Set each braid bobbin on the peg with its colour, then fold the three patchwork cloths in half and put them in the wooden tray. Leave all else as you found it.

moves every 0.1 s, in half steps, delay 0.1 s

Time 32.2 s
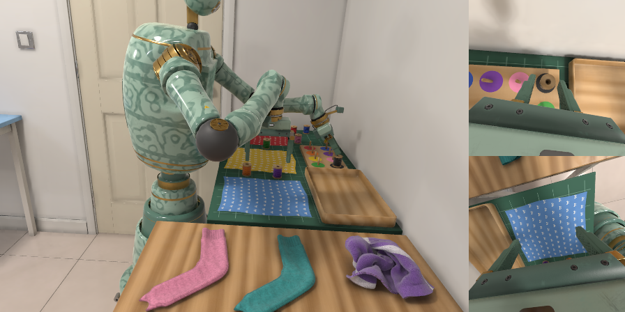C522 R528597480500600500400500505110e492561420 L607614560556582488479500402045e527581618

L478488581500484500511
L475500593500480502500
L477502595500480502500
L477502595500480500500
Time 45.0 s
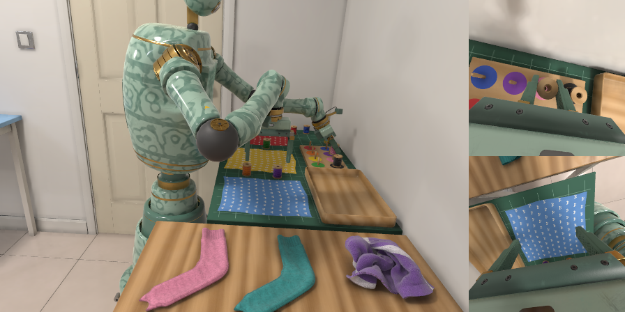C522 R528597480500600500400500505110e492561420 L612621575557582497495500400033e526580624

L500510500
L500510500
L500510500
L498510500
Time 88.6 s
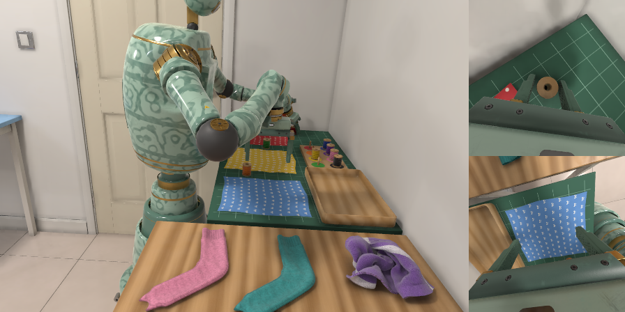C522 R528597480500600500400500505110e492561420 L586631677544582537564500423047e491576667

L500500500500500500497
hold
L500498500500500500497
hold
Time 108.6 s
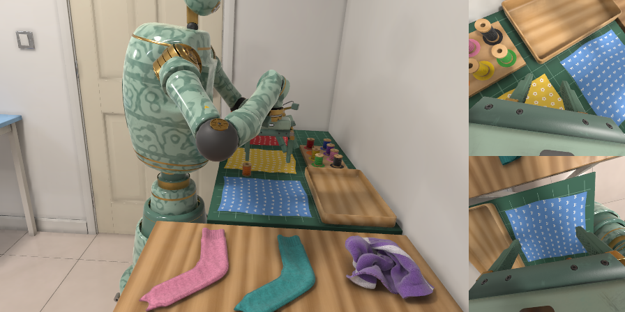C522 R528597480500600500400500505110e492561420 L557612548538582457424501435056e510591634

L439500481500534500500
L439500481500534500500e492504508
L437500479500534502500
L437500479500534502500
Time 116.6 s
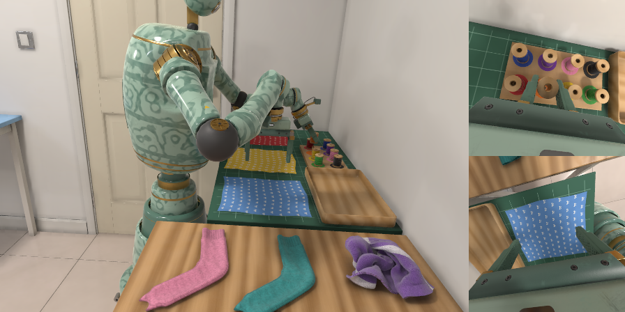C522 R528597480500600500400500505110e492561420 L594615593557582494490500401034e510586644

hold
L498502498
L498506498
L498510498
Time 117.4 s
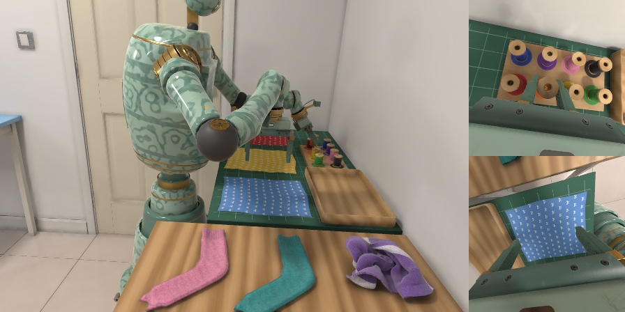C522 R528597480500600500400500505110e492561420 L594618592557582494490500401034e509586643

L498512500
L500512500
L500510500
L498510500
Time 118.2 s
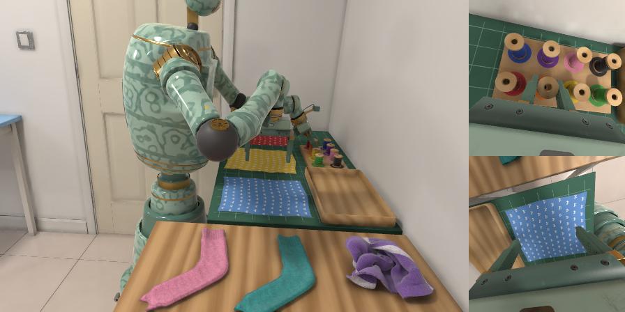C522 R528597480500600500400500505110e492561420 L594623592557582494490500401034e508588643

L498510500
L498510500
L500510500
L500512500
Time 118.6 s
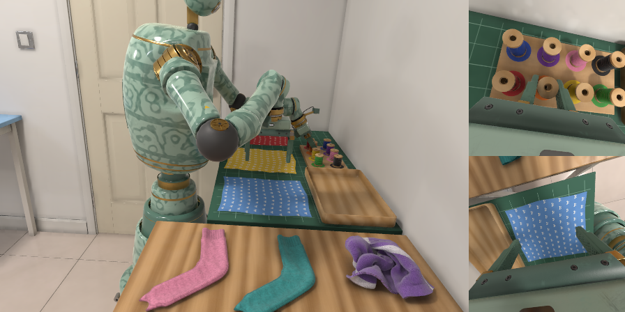C522 R528597480500600500400500505110e492561420 L594625592557582494490500401034e508588643

L498508500
L498504500
hold
hold
L500498500500500500512
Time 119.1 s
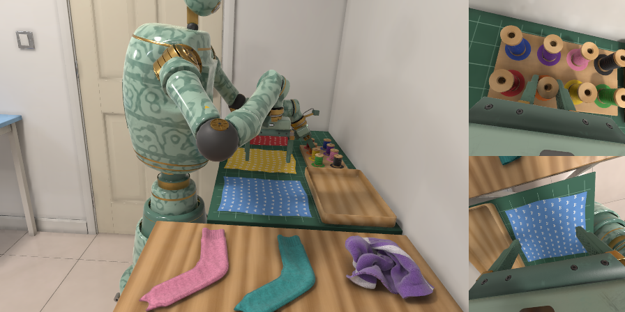C522 R528597480500600500400500505110e492561420 L594627592557582494490500401034e507588643

hold
hold
hold
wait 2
R500500500 L496488500
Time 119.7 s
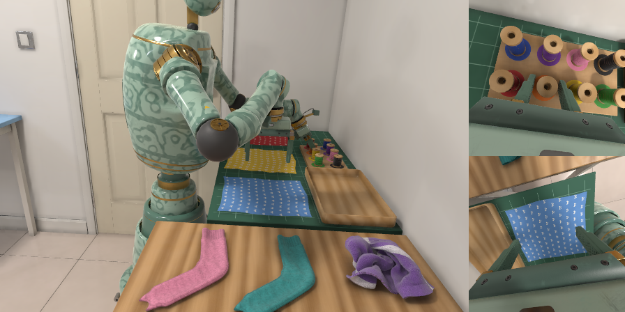C522 R528597480500600500400500505110e492561420 L594627592557582494490500401046e507588642

R500502500 L492476500e496500500
R498506498 L488458501
R498508496 L482446501
R498510496 L478436499500498500500
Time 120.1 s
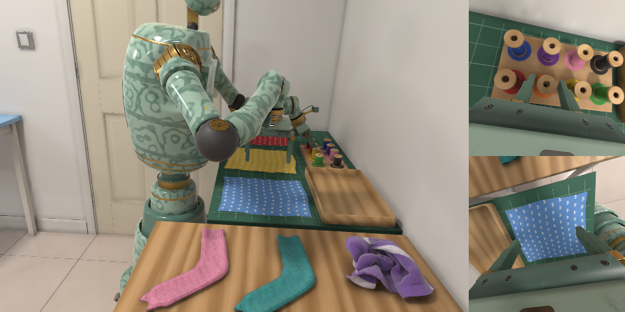C522 R528597480500600500400500505110e492562420 L593622592557582494490500401046e507588643

R500510496 L474436493498494502500
R500512496 L471456481496486506500
R500512496 L469478470494476508500
R500512496 L470494464492470510500
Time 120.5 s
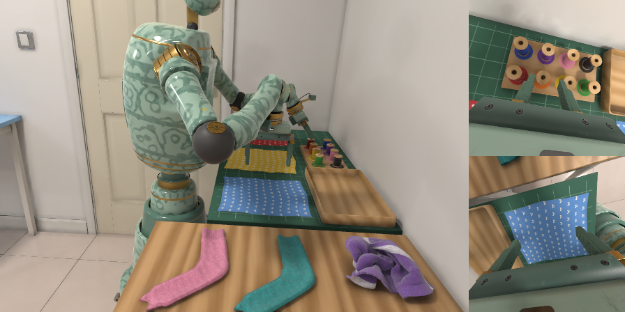C522 R528600479500600500400500505110e490563420 L587610591556582496495498400046e509587643

R500512496 L468500462492470510500
R498512496 L466500462492470510500
R498512498 L468500464492472510500
R498508498 L481500475496482506500e515498483
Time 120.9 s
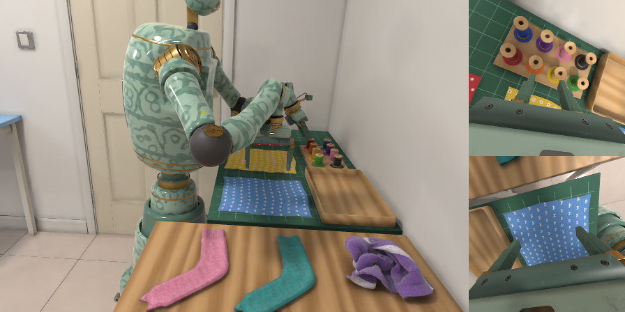C522 R528602478500600500400500505110e488565420 L581610583551586502516493402046e510591633

L493502490e531466526
L500500502500498502500e540444550
Le539436552
R500498500 L498500500e538434546
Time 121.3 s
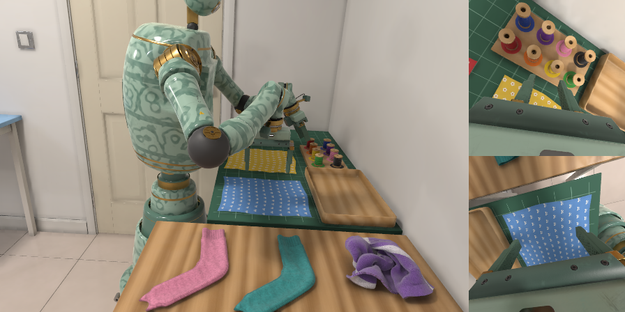C522 R528604478500600500400500505110e488565420 L578610580548587505525492404046e515586635

Le534434538
Le532434532
R498502500500500500460 L494500498498496502505e529444517
R498506498500500500460 L481500481496486506500e524472491
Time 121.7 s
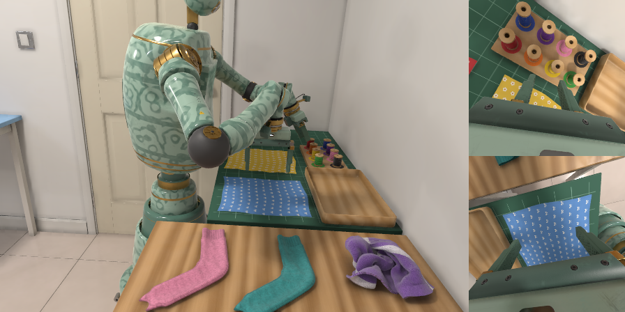C522 R528603478500600500400500505110e488565420 L578610580548587505525491404046e523572643

R500510496500500500460 L472500467492476510500
R500512496500500500476 L466500460492470510500
R500512496 L466500460492470510500
R498512496 L466500460492470510500
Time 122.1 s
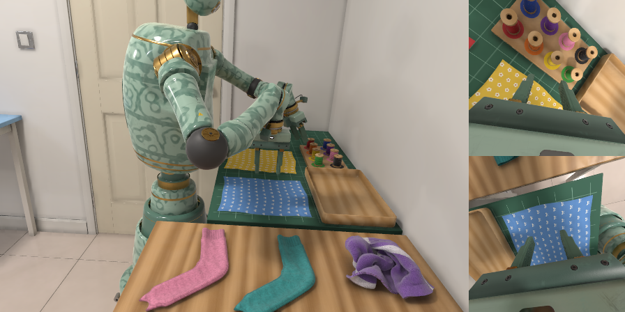C522 R528605477500600500400500505050e487567420 L573610574543590508540489409051e527569639

R498512496 L466502460491470512500
R500512496 L466502460491470512500
R500512496 L466500460492470510500
R500512496 L466500460490470509500
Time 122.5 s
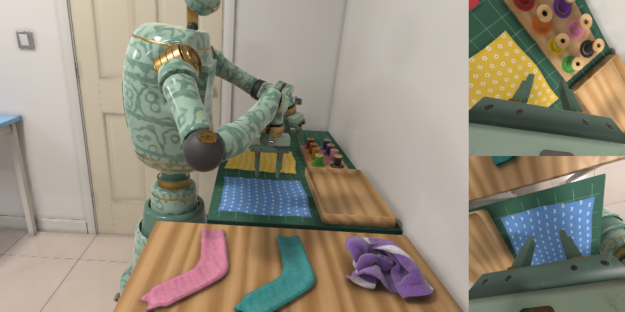C522 R528608477500600500400500505050e485568420 L566611566534594510559487421051e531569630

R498512496 L466500460490470509500
R500512496e490514505 L466502458491470512500
R500512496 L466500458491470512500
R500512496 L464500458492470510500
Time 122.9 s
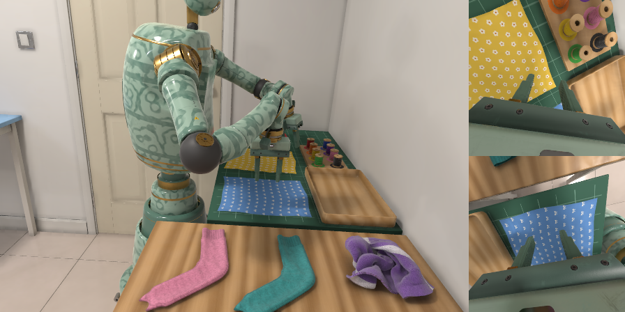C522 R528611476500600500400500505050e483570421 L559611557525596510576487436051e535567623

R500512498 L466500460492470510500
R498512498 L466500460492470510500
R500512496 L466500458490470509500
R500512496 L466500458490470509500e503504470
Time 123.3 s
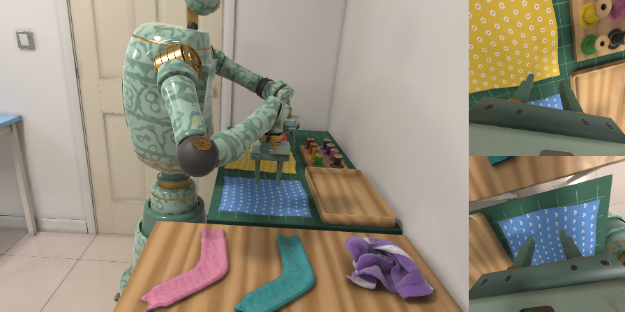C522 R528614475500600500400500505050e481572421 L552611549516598509589490456051e537565616

R498512496 L466500460491470512500e501506470
R498512496 L466500458491472512500
R500512496 L466500456490470509500
R500512496 L464502456492470510500
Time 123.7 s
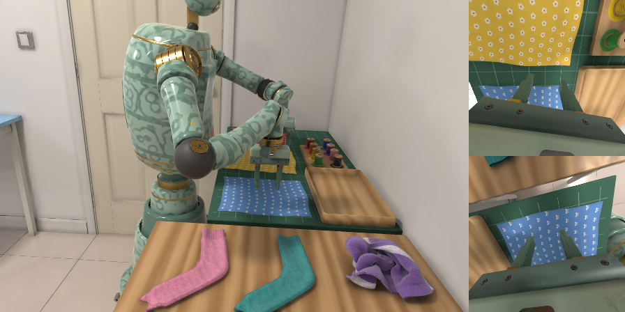C522 R528616474500600500400500505050e480573422 L545611540507600505597495477051e538565609

R500512498 L464508454492474510500
R500512496500498500500 L462522450494484506500
R498512496 L463534448
R498510498 L464536450498498500500
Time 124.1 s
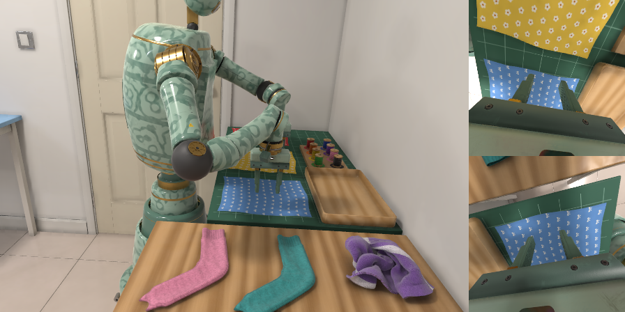C522 R529619473500600500400500505050e478574422 L538614530500600500600500495051e537567602

R500508498 L472532459e478528459
L480524469e480524469
R500502500 L487514481
L492506492
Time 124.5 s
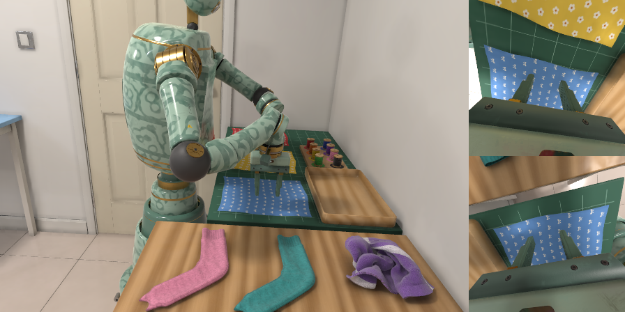C522 R529621473500600500400500505050e477575422 L532620521500600500600500496051e533572593

L498502498
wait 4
R498498500
hold
hold
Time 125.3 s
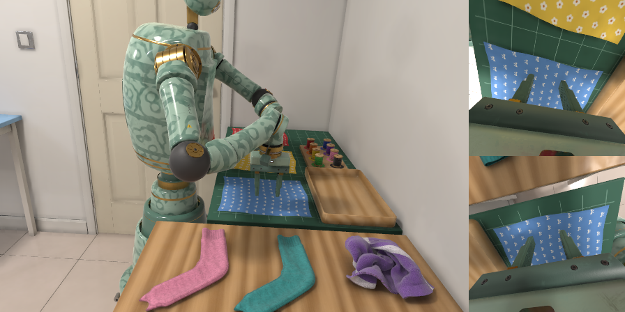C522 R529621473500600500400500504050e477575422 L531621520500600500600500496051e532573592

hold
R496522500 L498522502
R492544502 L496544502
R490554501500502498500e471534519 L496554502502500500500
R492548500 L496548502
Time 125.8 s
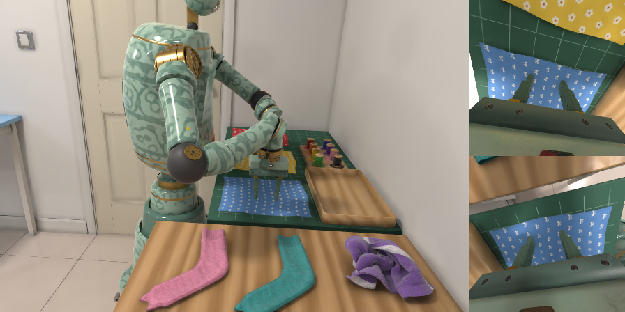C522 R528626473499600500400499504050e475577424 L530626520500600500600500496051e530576593

R494532500 L498530502
hold
L500500500
hold
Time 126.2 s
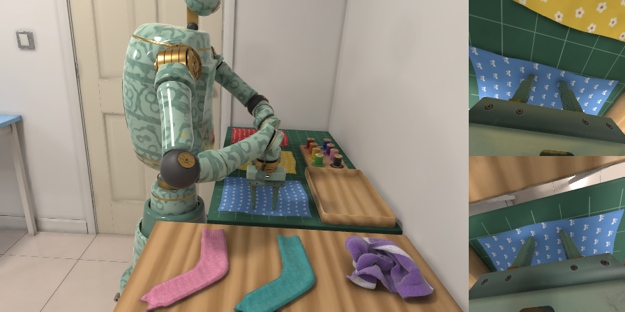C522 R527633472500600500400500505050e471581426 L530633520500600501600500495051e528579593

hold
R500502502 L498502500
L500504500
R500504500 L500506500
R500504500 L498504500
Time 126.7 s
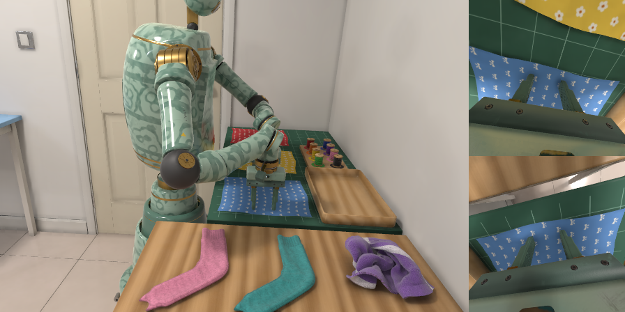C522 R527633473500600500400500505050e471582426 L530633520500600501600500495051e528580593

R500504500 L498504502
R500504500 L498506502
R498504500
R498504500
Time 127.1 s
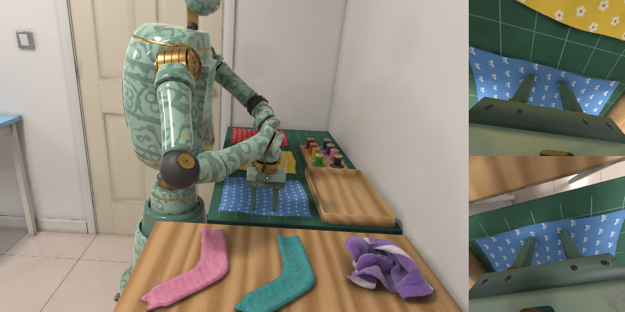C522 R527634473500600500400500505050e471582426 L530634520500600500600500495051e527580593

R500506500 L498504500
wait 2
R498504500500500500500
L498504502500500502500
R500504500500500502500
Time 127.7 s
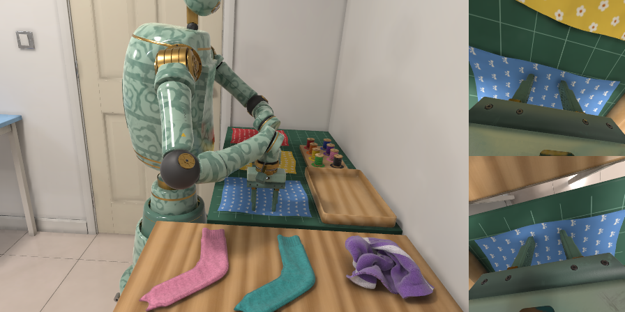C522 R527634473500600500400500505050e471582426 L530634520500600500600500495051e527580593

L498504500500500502500
L498504500500500502497
L498506500500500502496
L498504502
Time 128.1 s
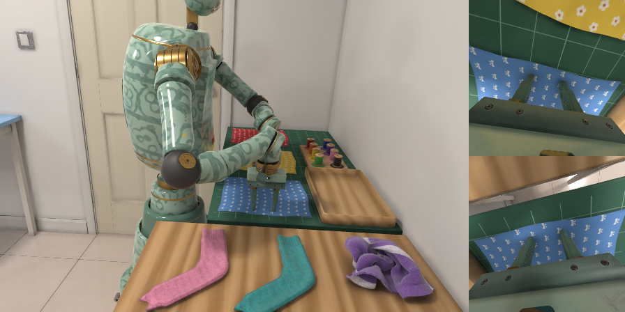C522 R527634473499600500400499505050e472582426 L530634520499600500600501496048e527580593

L498504502502502502503
hold
hold
L500506500
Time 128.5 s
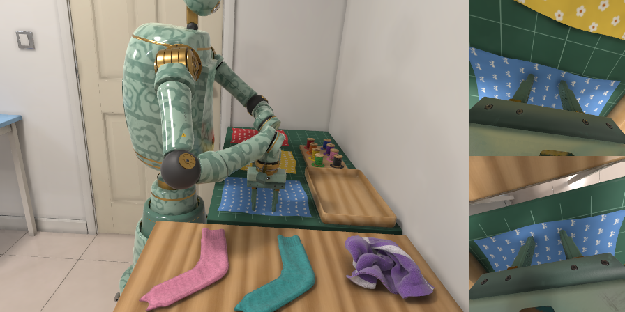C522 R527634473499600500400499505050e472582426 L530634520499600500600501495050e527580593

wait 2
R498504500500500500500
L500504500
L500504500500500500500
hold
R500506500500500500495 L500504502500500502495
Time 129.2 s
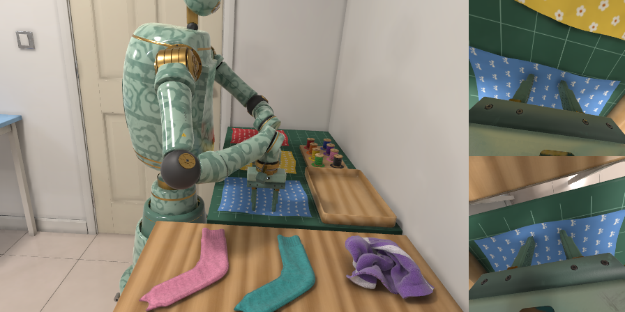C522 R527634473499600500400499505050e472582426 L530634520500600500600500495050e527580593

hold
R500504500
L498506500
R498504500500500500494 L498506500500500500495
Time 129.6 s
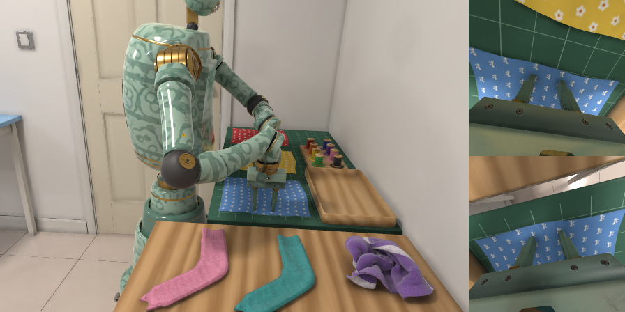C522 R527634473499600500400499505045e472582426 L530634520499600500600501495045e527580593

hold
L498504502
hold
R500506500500500500495 L498504500500500502494
hold
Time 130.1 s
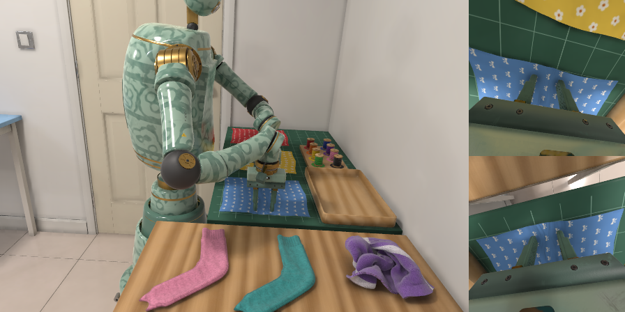C522 R527634473499600500400499505040e472582426 L530634520500600500600500495041e527580593

R500504500
L498506500
R500504500500500500494 L498506502502500500495
hold
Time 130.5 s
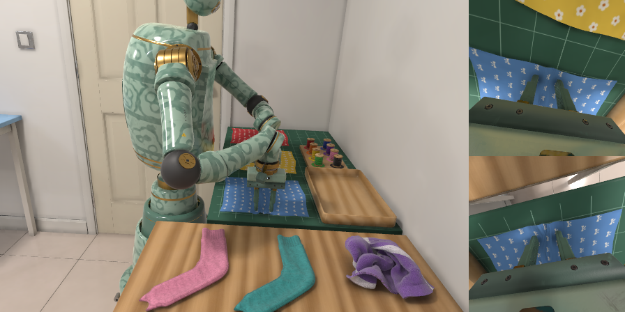C522 R527634473499600500400499505029e472582426 L530634520500600500600500495030e527580593

L498504502500500502500
hold
R498504500500500500495 L498504500500500502495
hold
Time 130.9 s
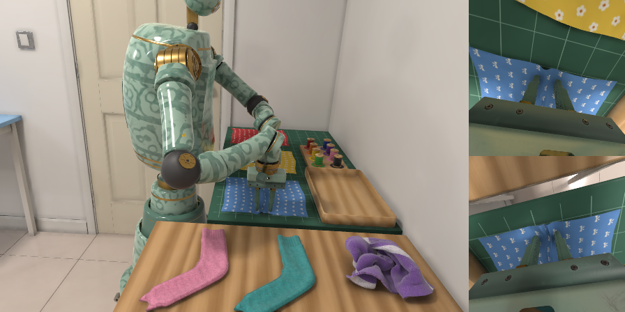C522 R527634473499600500400499505025e472582426 L530634520499600500600501495026e527580593

L500506502
hold
R500506500500500500495 L498504502500500500494
hold
R500504498 L500504500
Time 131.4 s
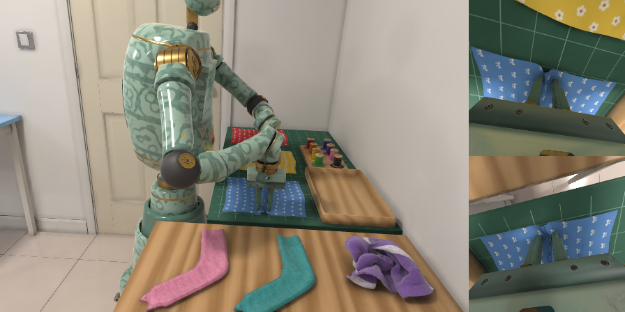C522 R527634473499600500400499505020e472582426 L530634520499600500600501495020e527580593

L500506500
R500504500500500500494 L500506500502500500495
hold
L500504502
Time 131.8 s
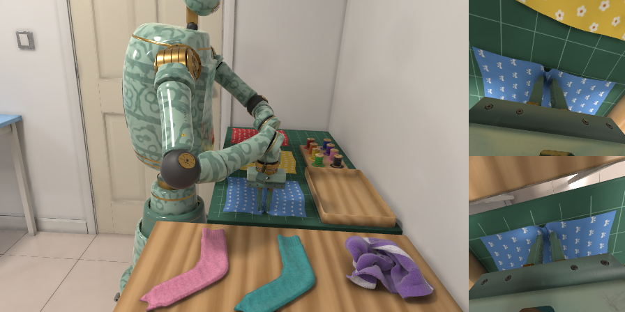C522 R527634473499600500400499505015e472582426 L530634520500600500600500496015e527580593

R500506500
R500506500500500500495 L500504500500500502495
R500504498 L500506500
hold
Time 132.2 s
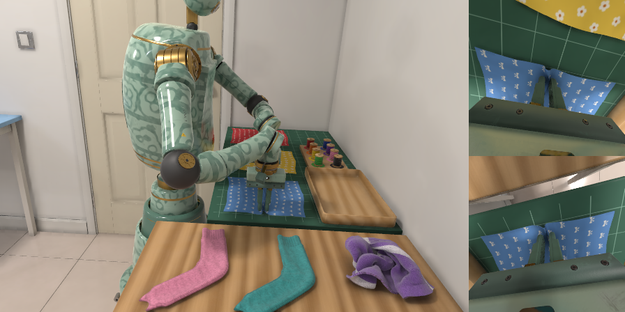C522 R526634473499600500400499505010e471582426 L530634520499600500600501496010e527580593

hold
R502504498498500500497 L500504500500502500497
hold
L500506502500500500500
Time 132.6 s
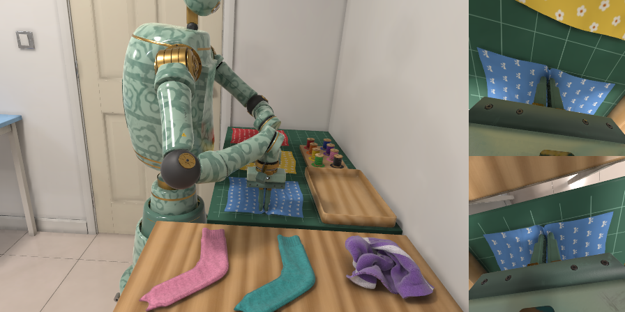C522 R527634473499600500400499505005e472582426 L530634520499600500600501495005e527580593

R500506498
R500504498500500500495 L500504500500500500495
hold
hold
